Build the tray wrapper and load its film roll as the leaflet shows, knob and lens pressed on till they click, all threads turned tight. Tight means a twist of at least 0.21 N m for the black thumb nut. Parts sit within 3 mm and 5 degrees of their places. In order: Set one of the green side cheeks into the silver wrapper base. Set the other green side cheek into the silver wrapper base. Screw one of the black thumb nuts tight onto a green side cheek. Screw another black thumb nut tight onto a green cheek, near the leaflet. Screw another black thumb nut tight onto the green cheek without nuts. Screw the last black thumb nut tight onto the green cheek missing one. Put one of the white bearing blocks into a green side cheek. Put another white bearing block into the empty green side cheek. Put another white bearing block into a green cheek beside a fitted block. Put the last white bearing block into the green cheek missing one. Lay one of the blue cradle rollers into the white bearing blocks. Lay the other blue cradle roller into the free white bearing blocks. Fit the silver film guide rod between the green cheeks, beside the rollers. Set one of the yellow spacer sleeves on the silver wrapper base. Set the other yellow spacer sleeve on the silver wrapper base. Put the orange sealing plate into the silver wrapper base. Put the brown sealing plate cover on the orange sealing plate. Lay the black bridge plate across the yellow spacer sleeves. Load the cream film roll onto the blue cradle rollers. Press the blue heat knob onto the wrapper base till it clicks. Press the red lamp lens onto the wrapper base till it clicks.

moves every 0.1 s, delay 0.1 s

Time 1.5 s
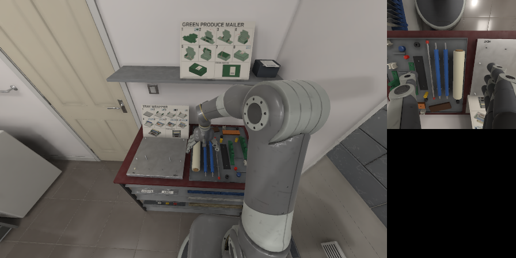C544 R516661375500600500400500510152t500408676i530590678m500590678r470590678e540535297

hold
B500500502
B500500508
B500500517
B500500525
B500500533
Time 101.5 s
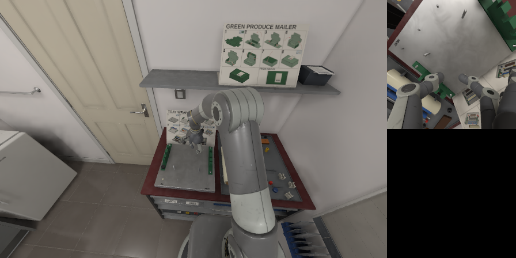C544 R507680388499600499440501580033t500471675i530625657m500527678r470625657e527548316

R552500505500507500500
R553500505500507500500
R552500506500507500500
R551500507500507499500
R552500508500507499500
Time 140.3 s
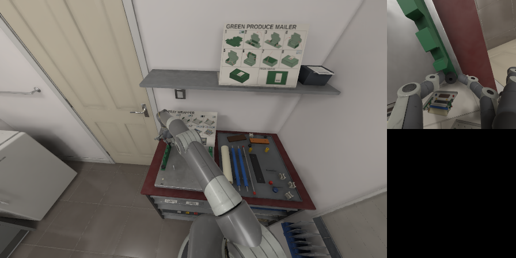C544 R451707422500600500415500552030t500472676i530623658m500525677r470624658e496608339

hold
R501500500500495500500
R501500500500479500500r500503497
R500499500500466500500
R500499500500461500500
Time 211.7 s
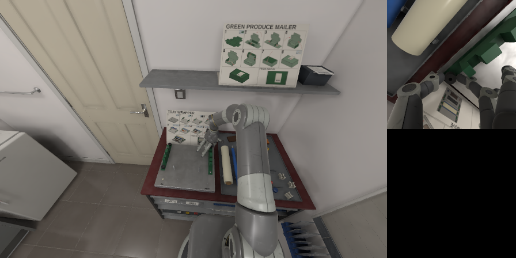C544 R536707414498600499425498434027t500472676i530618662m500522677r470615665e551575340

R499500500500514500500t500513496i500494505m500481493r500499500
R499500500499537500500i500492506r500495504
R499500501499546499500t500513496i500492506m500483494r500492506
R499500501499548499500i500493505m500483494r500492506
R500500501499548499500i500492505
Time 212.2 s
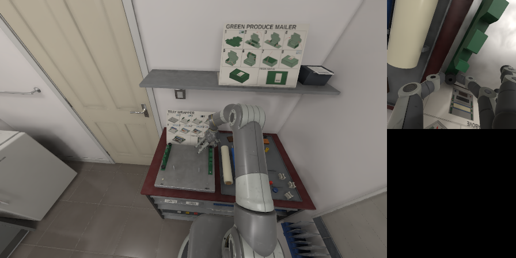C544 R536707414498600498403498478022t500474675i530613667m500519677r470613667e548575340

R500500501499545499500t500509497i500495503m500487495r500497502e481499499
R501500501500531499500t500503499i500501499m500495498r500502499
R501500500500513500500t500499500i500506496m500501500r500504497
R501500500500486500500t500498500m500501500
R501500500501463500500i500503498
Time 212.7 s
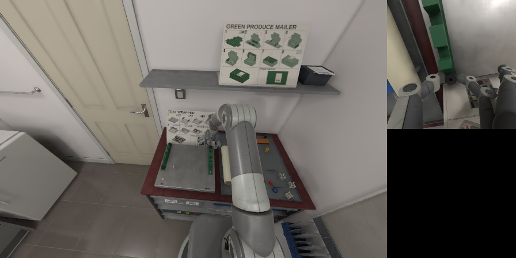C544 R536707414498600498405499530025t500473675i530611668m500521677r470611668e541574340

R501500499501454501500
R500500499501452501500
R500500499501452501500t500501500
R500500499501455501500t500503501i500513490m500502501r500512490
R500500500500469500500t500502500i500512491m500497500r500511491
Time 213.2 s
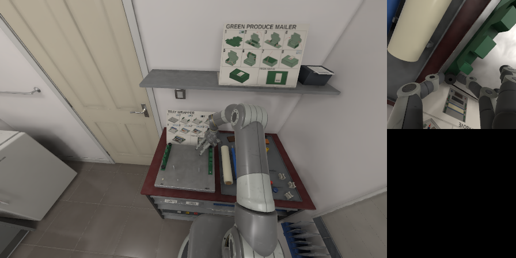C544 R536707414498600499416498445026t500472675i530613667m500521677r470613666e550575340

R500500500500487500500t500507498i500503497m500490497r500503497
R498500500500514500500t500511496i500496503m500482493r500493506
R499500500499538500500t500512495i500492506m500483493r500492506
R499499500499546499500t500513496i500492506m500483494r500492506e481497500
R499499501499547499500i500492506r500493505
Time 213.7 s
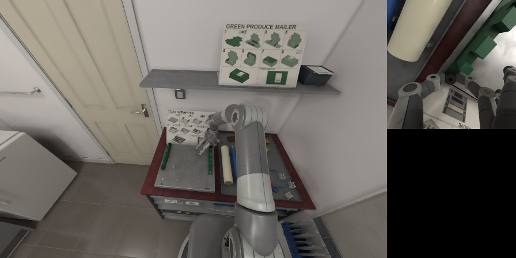C544 R536708414498600498408497461020t500475675i530616664m500518677r470614666e550575340

R500499501499548499500i500492505r500498502
R501499500500545499500t500510497i500495503m500487495
R501499500500531499500t500503499i500501499m500495498
R501499500500516500500t500499500i500506496m500500499
R501500500500507500500t500497500i500505497m500501500r500499500
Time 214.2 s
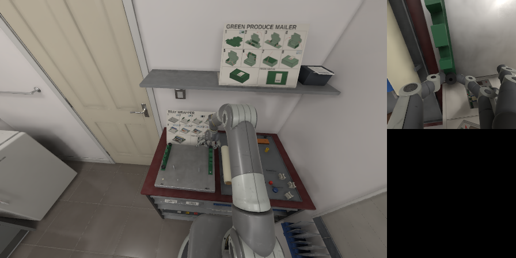C544 R536707414498600499406499534022t500474675i530609669m500520677r470609670e542574340

Rm500501500r500499501
Rr500498502
Rt500501500
R501500500500496500500r500501499
R500500499500479500500r500502499
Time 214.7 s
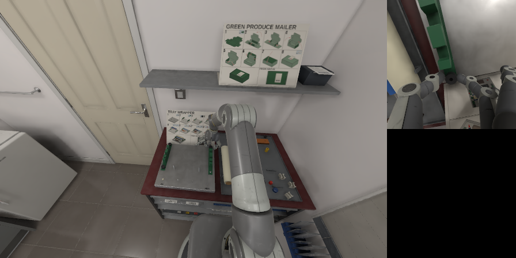C544 R536707414498600499407499536026t500472675i530613666m500522677r470607671e541574340

R500500499500461501500m500499499r500501500
R500500499501454501500r500499501
R500499500501453501500r500500499e513501500
R500499499501453501500r500501499
R499500500501455501500t500499500i500512490m500500501r500517487
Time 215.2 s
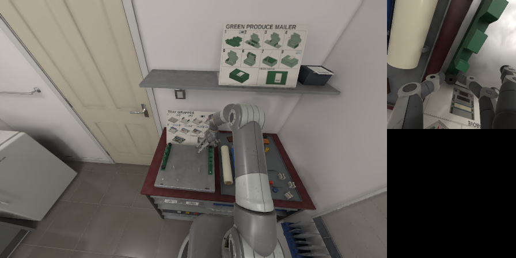C544 R536707414498600498408498461025t500473676i530613666m500521677r470606672e548574340

R500501500501469500500t500504499i500510492m500496500
R500500500500487500500t500510497i500501499m500489496r500512491
R499500500499514500500t500514496i500492506m500482493r500499501
R499500500499537500500i500492506m500484494r500492506
R499500500499547499500t500513496i500492506m500483494r500491507
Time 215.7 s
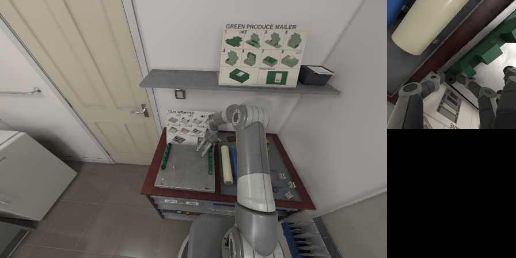C544 R536707414498600498417497444021t500475675i530616664m500519676r470618663e551575340

R499500500499548499500i500492505r500493505
R500500500499547499500i500492505r500494504
R500500500500545499500t500509497i500495503m500487496r500498502
R500499500500531499500t500503499i500502499m500495498r500502499
R500499500500513500500t500499500i500505497m500501500r500503498
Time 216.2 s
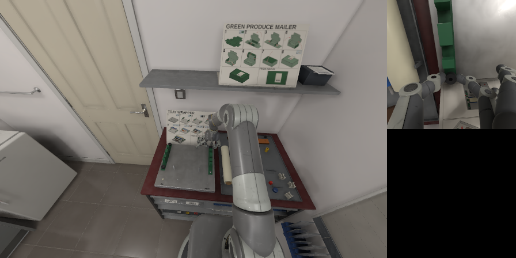C544 R536707414498600499404499528021t500475675i530606670m500520677r470610669e543574340

R501500499500486501500t500498500m500502500
R501500499500463501500
R501500499501454500500r500501499e512501500
R500500500501452500500
R499500500501452501500
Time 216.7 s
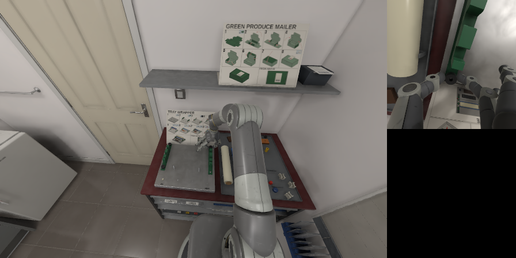C544 R536707414498600499402498479026t500473676i530611668m500522677r470612668e546574340

R501500500501455501500t500499500i500514489m500500501r500513489
R501500500501469501500t500503499i500513490m500497499r500511491
R499500500500487500500t500508498i500504497m500490497r500503497
R499500500499514500500t500513496i500492506m500483493r500492506
R499500500499538500500t500513496i500492506m500484494r500492506
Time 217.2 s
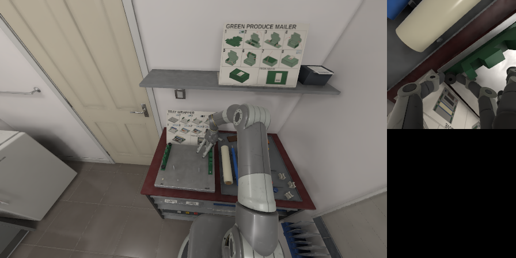C544 R536707414498600498427498432023t500473675i530620661m500520677r470620661e553575340

R499499500499547499500t500513496i500492506m500483494r500492506
R499499500499547499500i500492505r500492505
R499500501500547499500i500492505r500492505
R500499501500545499500t500510497i500495503m500487496r500495503
R500499500499532499500t500503499i500502499m500496499r500502499
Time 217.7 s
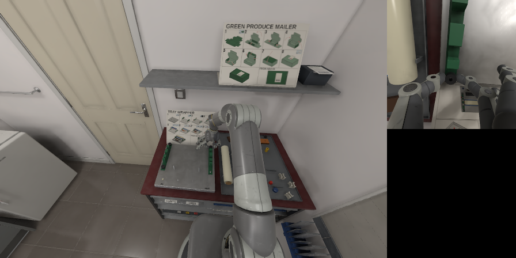C544 R536707414498600499401498514021t500474675i530607670m500519677r470607670e545574340

Rt500499500i500505497m500501500r500505497
R501500500500486500500t500498500i500505497m500501500r500505497e502500500
R501500499501463501500
R500500499501453501500
R500500500501452501500
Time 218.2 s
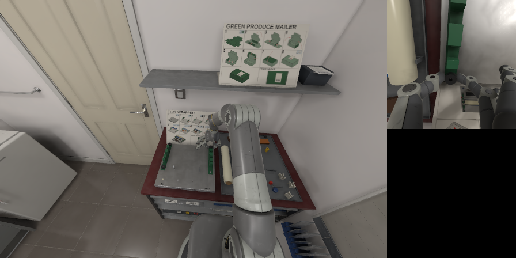C544 R536707414498600498400498497025t500472675i530612667m500521677r470611667e544574340

R500500500501453501500t500501500
R500500500501456501500t500500501i500513490m500501500r500513490
R500500499501469500500t500505499i500510492m500494498r500511492
R500500499500487500500t500510497i500500499m500486495r500501499
R499500500499514500500t500513495i500492506m500481493r500493506
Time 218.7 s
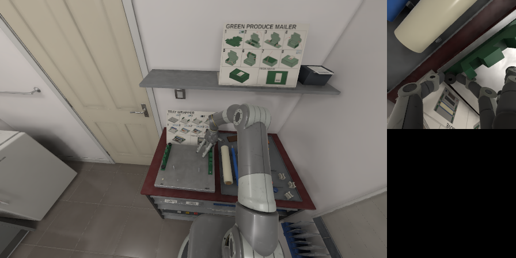C544 R536707414498600499428498430023t500473676i530621660m500519676r470622660e553575340

R500500501499537499500i500492506m500484494
R500499501499546499500t500513496i500492505m500484494r500492506
R500499500500548499500i500492505r500493505e481496499
R500499500500548499500i500492505
R500499500499545499500t500509497i500495503m500487495
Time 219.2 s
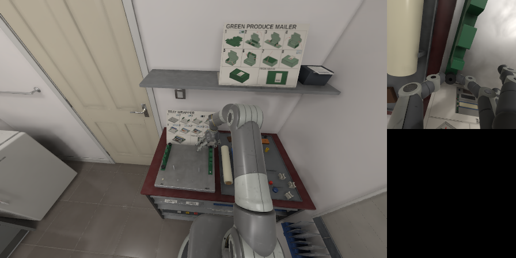C544 R536707414498600499400498496020t500475675i530608669m500518676r470610669e546574340

R501499500499531500500t500503499i500501499m500495499r500501499
R502499500500513500500t500499500i500505497m500501500r500503498
R502500499500486500500t500498500m500501500r500503498
R500500499501463500500
R500500499501454500500m500499499
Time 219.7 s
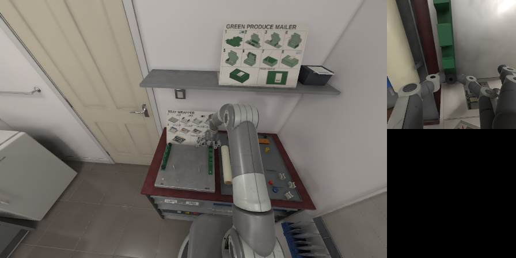C544 R536707414498600498401498516025t500473675i530609668m500521677r470612668e543574340

R500500499501452501500
R500500500501452501500
R500500500501455501500t500499500i500515489m500503501r500513489e511502500
R500500499500469500500t500504499i500513491m500496499r500511491
R500500499500487500500t500509497i500502498m500488496r500503497
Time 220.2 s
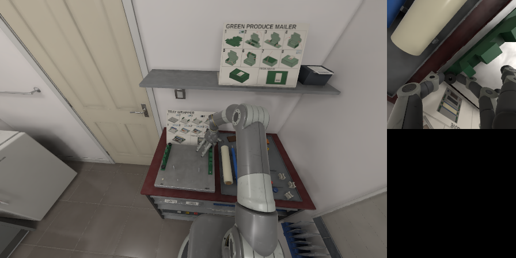C544 R536707414498600499425498434026t500472675i530618663m500522677r470618663e551575340

R500500500500514500500t500513496i500494505m500482494r500492506
R499500501499537500500i500492506r500492506
R499500501499547499500t500512496i500492506m500484494r500492506
R500500501499548499500i500492506m500484494r500492505
R500499501499547499500i500492505r500492505
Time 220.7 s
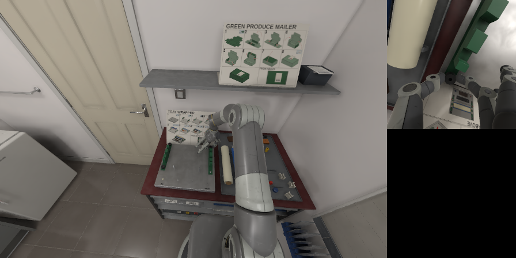C544 R536707414498600498402498478021t500474675i530612668m500519676r470612667e548575340

R501499501499545499500t500509498i500496503m500487496r500495503
R501500500500531499500t500503500i500501499m500495499r500502499
R501500500500516499500t500499500i500505497m500501500r500505497
R502500500500507500500t500498500i500504497r500505497
Ri500503497
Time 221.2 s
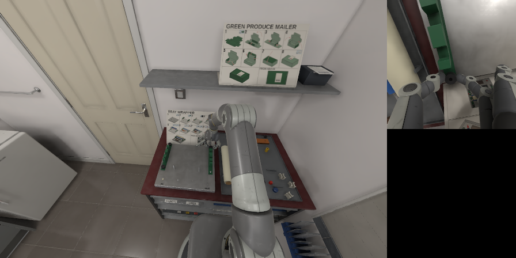C544 R536707414498600498407499537024t500474675i530608670m500521677r470610669e541574340

Ri500504497
Rt500502499i500503498
R499500499500496500500i500503498m500497499
R499500499500479500500t500502500i500503498
R500500499501461500500t500501500i500503498m500497499
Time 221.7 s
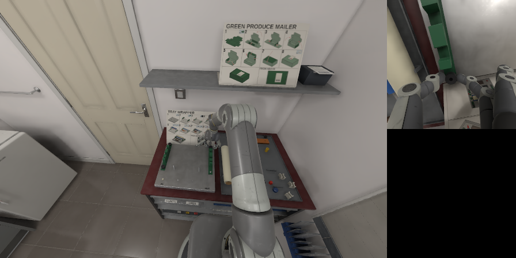C544 R536707414498600498405499530025t500474675i530609669m500522677r470611668e542574340

R501500500501454501500m500497499
R500499500501453501500m500497499
R500500500501453501500m500497499
R500500499501455501500i500513489m500499500r500513490
R500500500500468500500t500505499i500510492m500493498r500509493
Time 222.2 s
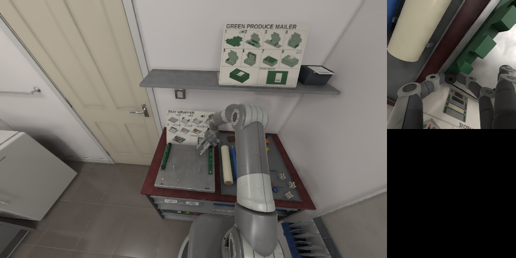C544 R536707414498600499416498445024t500473675i530612667m500521676r470612667e551575340

R500500500500487500500t500510497i500504497m500486495r500499500
R499500500500515500500t500512496i500495503m500483494r500493506
R499500500499538500500t500510497i500492506m500486496r500492506e484497500
R499500500499546499500t500509498i500492506m500489497r500492505
R499500501499547499500t500510497i500492505m500487495r500492505
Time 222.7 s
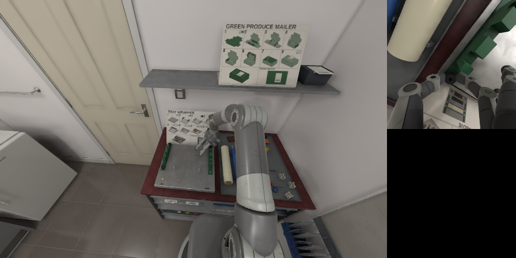C544 R536707414498600498408497460021t500475675i530613666m500519677r470612667e550575340

R500500500499547499500t500512496i500492505m500485494r500492505
R501500500499545499500t500509497i500497502m500488495
R501500500500532499500t500503499i500503498m500496499r500501499
R501500500500513500500t500498500i500505497m500501500r500505497
R501500500500486500500t500497500m500501500
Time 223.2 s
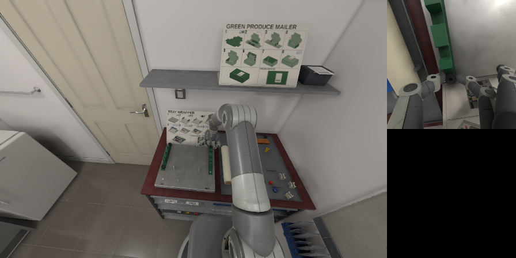C544 R536707414498600499406499533022t500475675i530608670m500520677r470605672e542574340

R501500499501463500500
R501500499501453501500
R500500499501452501500
R500500500501453501500
R499500500501456501500t500503501i500513489m500500501r500516488
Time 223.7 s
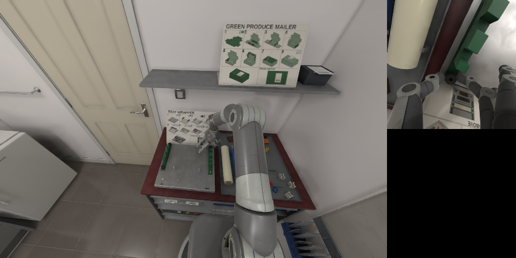C544 R536707414498600499408498461026t500472675i530611668m500521677r470609669e548574340

R500500500500469500500
R500500500500487500500t500501500m500499500
R498500500500514500500t500505498i500501500m500491497r500501499
R499500500499537500500t500510496i500493506m500484494r500495504
R499500500499546499500t500512495m500482493r500492506
